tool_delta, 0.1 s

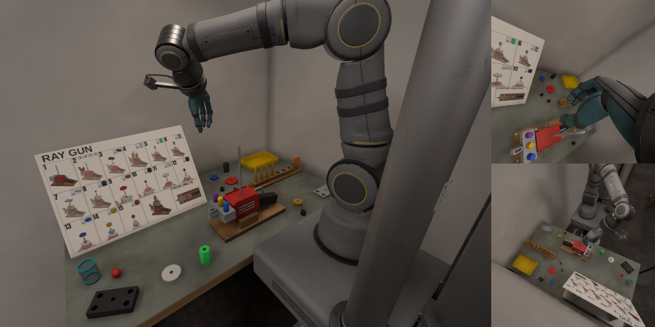R -120 181 598, 1 100 2, 23 -2 97, 26, tips 12 20 104, 20 58 105, 5 59 105. Base. Camera 507, -1 45 89, 100 3 0

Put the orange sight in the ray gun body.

R502502501500500500501t500500500i500500500m500500500 B525499501
